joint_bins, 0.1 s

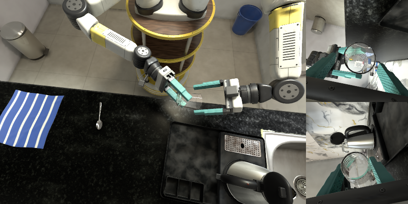R joints 47 84 75 113 -16 -20 8, 733 74 160, 68 73 -5, 4 -11 -99, 57. L joints 16 53 -1 63 53 87 57, 728 119 170, 1 -90 -44, 100 0 4, 95. Camera 955 -35 694, -36 -3 -93, -9 100 1

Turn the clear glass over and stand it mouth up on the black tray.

128 128 128 128 128 128 128 112 126 129 129 129 129 125 128 220
